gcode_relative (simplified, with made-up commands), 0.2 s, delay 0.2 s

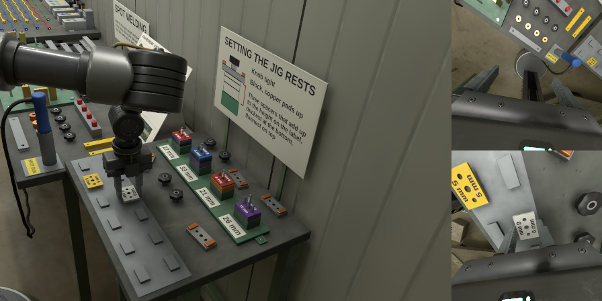R 397 -366 23, 0 0 -100, 91 -42 0, 39. L 352 160 349, 0 0 -100, 0 -100 0, 110. Base. Camera -126 -1008 683, 70 48 -53, 61 -79 10

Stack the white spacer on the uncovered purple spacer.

T1 G91 G1 X14.3 Y-30.8 Z21.4 A0.0 B0.0 C0.5 S27.6
